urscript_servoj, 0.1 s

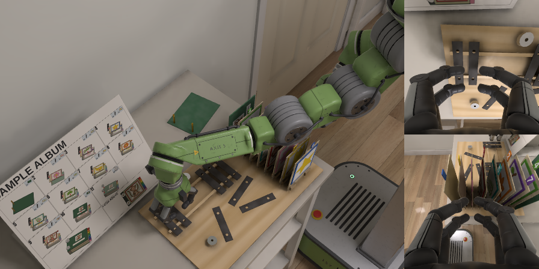R joints -67 -48 92 61 38 -75 85, 209 278 152, 1 71 -71, 100 1 2, 8, tips 18 -12 147, 18 12 147, -18 12 146, -18 -12 146. L joints 64 35 29 32 40 -118 66, 334 708 55, 0 -1 -100, 0 -100 1, 23, tips 18 19 131, 18 -19 131, -18 -19 131, -18 19 131. Torso joints 708. Base. Camera -163 1092 1236, 42 -42 -80, -72 -70 -1
servoj([-1.1700, -0.8343, 1.6005, 1.0715, 0.6690, -1.3086, 1.4866]) # right
rq_move(238) # right
set_thumb([0.018, -0.012, 0.147]) # right
set_index([0.018, 0.012, 0.147]) # right
set_middle([-0.018, 0.012, 0.146]) # right
set_ring([-0.018, -0.012, 0.146]) # right
servoj([1.1091, 0.6027, 0.5120, 0.5539, 0.6928, -2.0601, 1.1549]) # left
rq_move(209) # left
set_thumb([0.018, 0.019, 0.131]) # left
set_index([0.018, -0.019, 0.131]) # left
set_middle([-0.018, -0.019, 0.131]) # left
set_ring([-0.018, 0.019, 0.131]) # left
set_torso([0.708])
set_base([0.000, 0.000, 0.0000])

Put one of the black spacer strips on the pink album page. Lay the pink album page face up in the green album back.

servoj([-1.1747, -0.8113, 1.5994, 1.0531, 0.6660, -1.3113, 1.4934]) # right
set_thumb([0.018, -0.013, 0.147]) # right
set_middle([-0.018, 0.012, 0.147]) # right
set_ring([-0.018, -0.012, 0.147]) # right
servoj([1.1080, 0.6002, 0.5089, 0.5554, 0.6896, -2.0544, 1.1525]) # left
rq_move(208) # left
set_thumb([0.018, 0.020, 0.130]) # left
set_index([0.018, -0.020, 0.131]) # left
set_ring([-0.018, 0.020, 0.131]) # left
set_base([0.000, 0.000, -0.0003])
